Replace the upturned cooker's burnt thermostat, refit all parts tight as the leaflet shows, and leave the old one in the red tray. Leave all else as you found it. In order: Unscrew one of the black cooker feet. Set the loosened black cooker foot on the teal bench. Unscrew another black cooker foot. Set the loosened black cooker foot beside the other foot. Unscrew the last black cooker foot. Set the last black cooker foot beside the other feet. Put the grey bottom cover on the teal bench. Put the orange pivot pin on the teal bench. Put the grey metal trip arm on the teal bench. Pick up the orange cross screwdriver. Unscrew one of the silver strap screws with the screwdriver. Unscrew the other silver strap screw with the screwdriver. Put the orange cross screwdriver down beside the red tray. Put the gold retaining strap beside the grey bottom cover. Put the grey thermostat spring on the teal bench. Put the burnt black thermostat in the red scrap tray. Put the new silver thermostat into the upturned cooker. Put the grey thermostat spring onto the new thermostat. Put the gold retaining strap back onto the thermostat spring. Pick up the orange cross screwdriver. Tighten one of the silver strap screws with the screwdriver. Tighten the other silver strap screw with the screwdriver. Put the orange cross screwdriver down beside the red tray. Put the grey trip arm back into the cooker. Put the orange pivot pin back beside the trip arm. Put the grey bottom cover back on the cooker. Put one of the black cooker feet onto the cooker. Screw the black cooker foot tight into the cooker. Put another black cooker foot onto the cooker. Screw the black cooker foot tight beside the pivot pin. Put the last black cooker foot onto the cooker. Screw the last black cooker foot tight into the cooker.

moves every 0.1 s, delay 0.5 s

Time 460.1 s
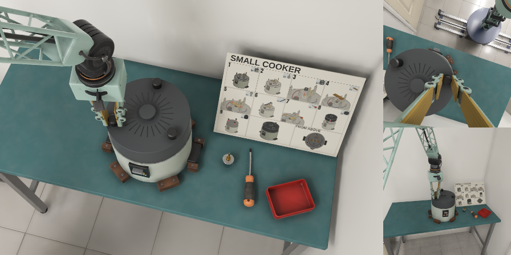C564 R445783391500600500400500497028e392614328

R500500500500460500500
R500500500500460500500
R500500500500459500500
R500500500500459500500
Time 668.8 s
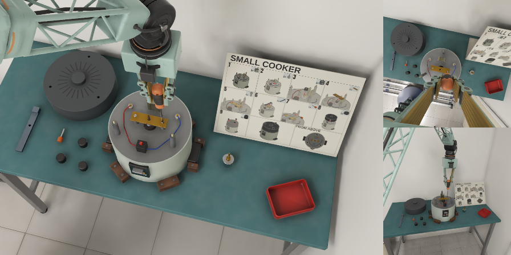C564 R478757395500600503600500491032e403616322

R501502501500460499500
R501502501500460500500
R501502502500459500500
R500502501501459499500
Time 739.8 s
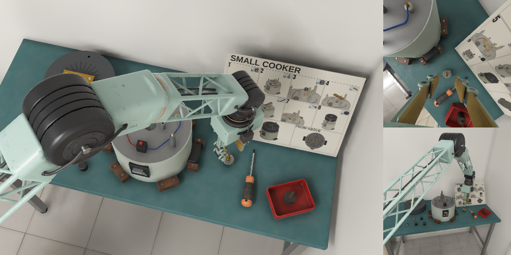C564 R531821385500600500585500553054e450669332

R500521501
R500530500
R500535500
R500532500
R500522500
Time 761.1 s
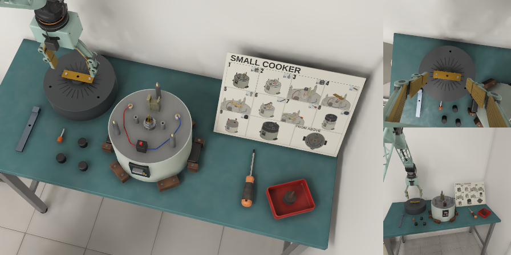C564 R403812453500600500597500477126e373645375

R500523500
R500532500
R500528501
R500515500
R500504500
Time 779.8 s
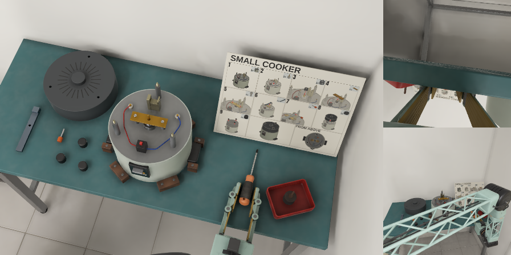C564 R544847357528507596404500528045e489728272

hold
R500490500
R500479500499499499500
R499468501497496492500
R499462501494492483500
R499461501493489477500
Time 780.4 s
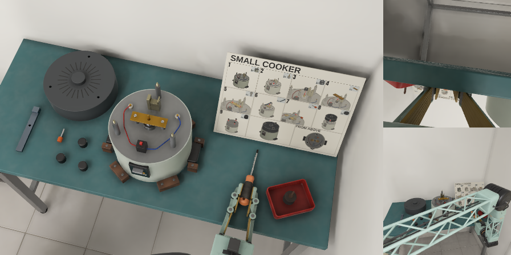C564 R544847357527507596404500527032e489728272

R499462500492487474500
R498463501493486473500
R496464501493486472500
R496465502493486472500
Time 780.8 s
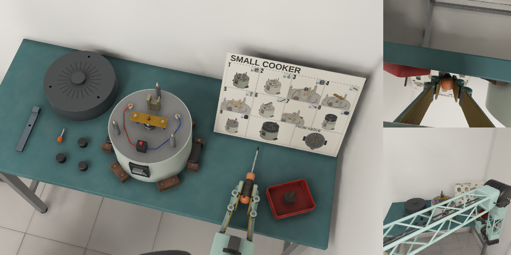C564 R544839357527507596404505526032e488720272

R497465502493486472500
R496465502494486473500
R495466503494486473500
R494467504495485473500
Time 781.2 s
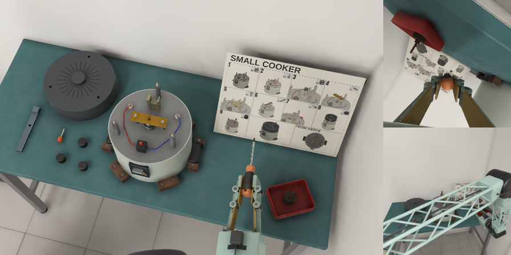C564 R544823357514511598409542508032e485705269

R493467504495485473500
R493467504495485473500
R491467504495484473500
R491468505495483474500
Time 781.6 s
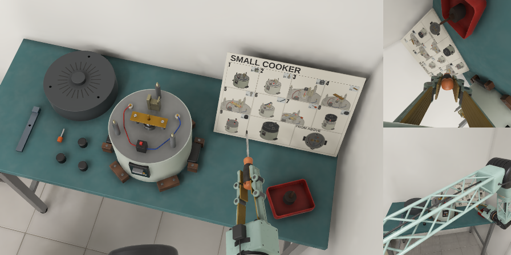C564 R542808358500519598435574486032e481691269

R491469505496483474500
R490469505496483474500
R489469506497483475500
R487470507496482476500
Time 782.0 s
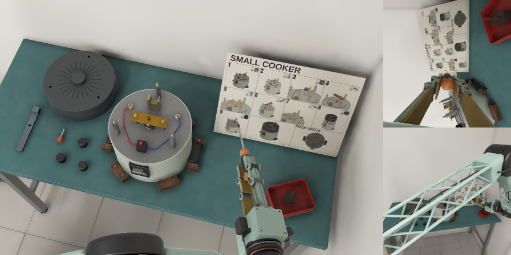C564 R539795360489529595474592469032e476677270

R486472507496481476500
R485472508497480476500
R484472509497480476500
R483473509497479477500
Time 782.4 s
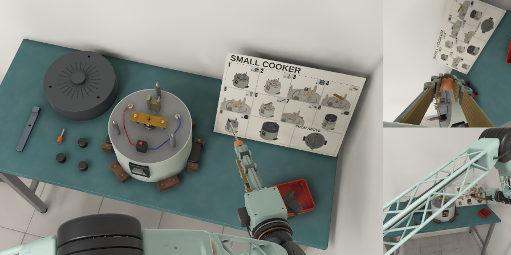C564 R535781361481541589520590462032e468663274

R482473509497479477500
R482476510497478478500
R479477511496477479500
R478478512496477480500
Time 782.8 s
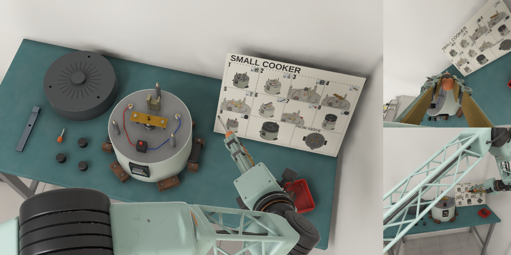C564 R529769365475554580560574469032e459650279

R477479512497477480500
R477481512497476481500
R476482513497475482500
R475483514497474482500
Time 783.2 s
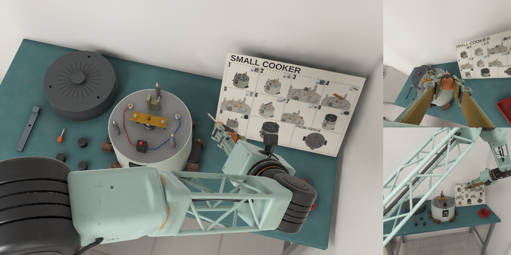C564 R522758368473566570588546490032e448638284

R474485513497474483500
R474487514497474484500
R473489514496473485500
R472490515496473485500
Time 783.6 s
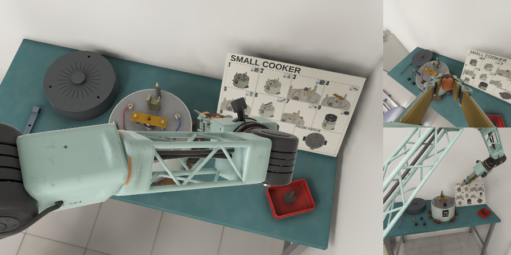C564 R512749373473578557596518521032e437628291

R473491515496473486500
R473492514496472487500
R473494514496472488500
R472495515496472488500
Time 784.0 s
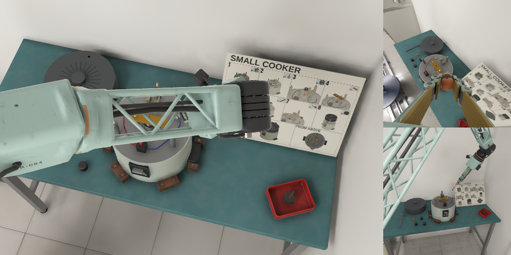C564 R501743379475587544583495556032e425620297

R472496515496471489500
R472497515496471489500
R472498515496471490500
R472499514495471491500
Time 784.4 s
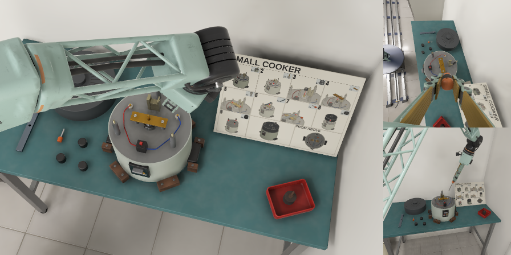C564 R490739385480594529551484585032e413614304

R473501514495471491500
R473502515494471492500
R474506514494472493500
R478513512495479497500
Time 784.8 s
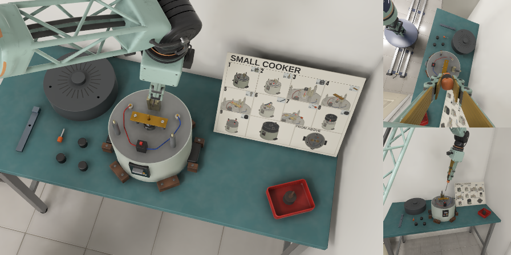C564 R478738391487598517508484598032e402610310

R483517509496488500500
R491512505
R496505502
hold
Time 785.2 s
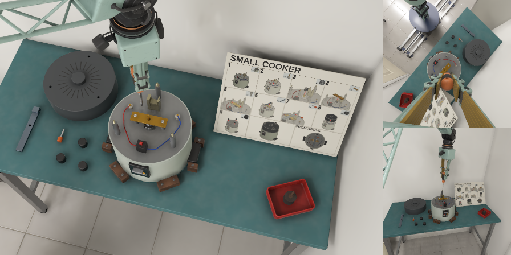C564 R466738397496600506464493593032e392608316

hold
hold
hold
hold
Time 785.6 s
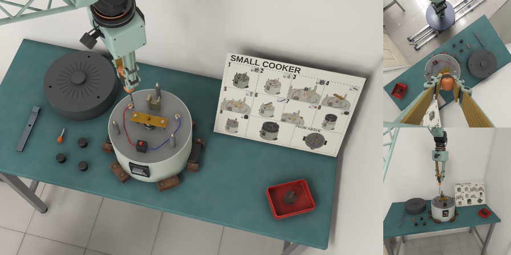C564 R459744402499600498445501583032e389609322

R501503500500499500500
R502508500501499501500
R501515500
R501519499
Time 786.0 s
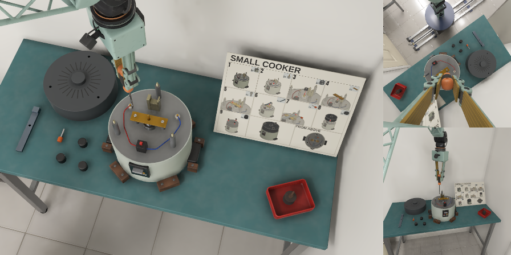C564 R459744402498600499445500583032e389609322

R500521500
R500519500
R499514500
R499509500
R500506500
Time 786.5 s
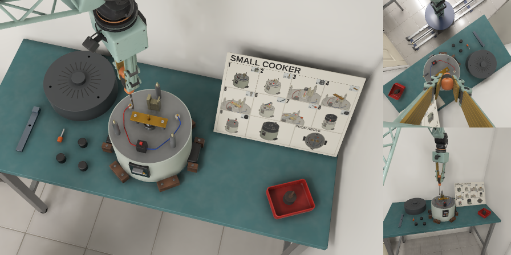C564 R459747401497600500444499583032e391610323

R500506500500503500500
R500504499500517500500
R500503499500532500500
R500503499500539501500
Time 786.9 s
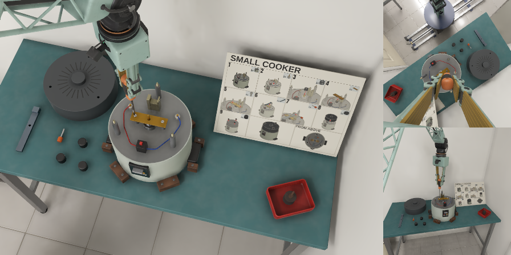C564 R459755401497600500444499583032e393612325

R500503499500541501500
R500503499500541500500
R499503499500541500500
R499503499500541500500
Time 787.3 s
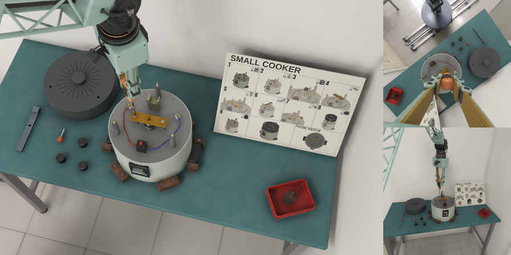C564 R459757401498600501453498588032e393612325

R499503499500541501500
R499503499500541501500
R499503499500541501500
R499503499500541500500
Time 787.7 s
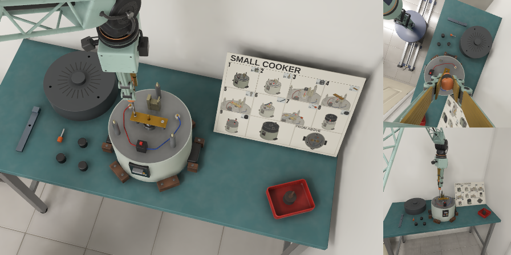C564 R459757401498600502510498599032e393612324

R499503500500541500500
R499503500500541500500
R499503500500541501500
R499503500500540501500
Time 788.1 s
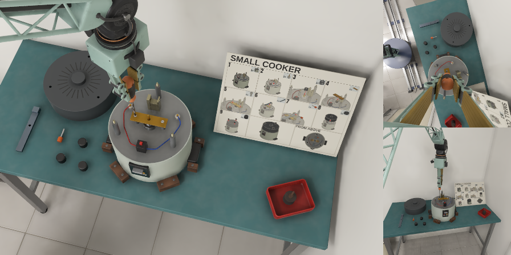C564 R459757400500600503565498576032e392611323

R499503500500540500500
R498503500500541500500
R499503500500542500500
R499503501500541501500
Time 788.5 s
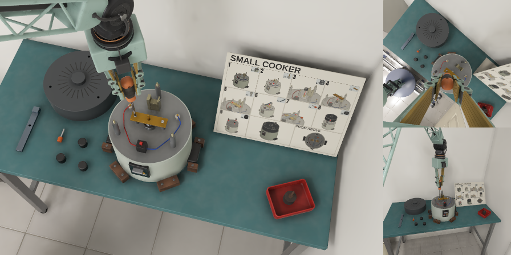C564 R458757400501600502597498525032e391610323

R499503501500541501500
R499503501500541500500
R499503501500541500500
R500503501500541501500
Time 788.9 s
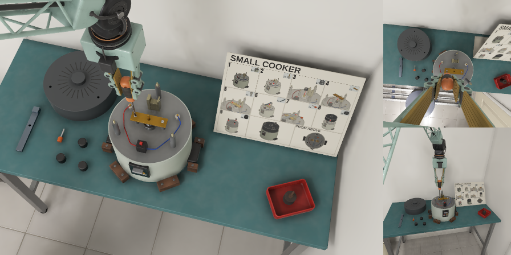C564 R458757400502600502594498466032e390610323

R500503501500541501500
R500503501500541500500
R500503502500541500500
R500503502500541500500
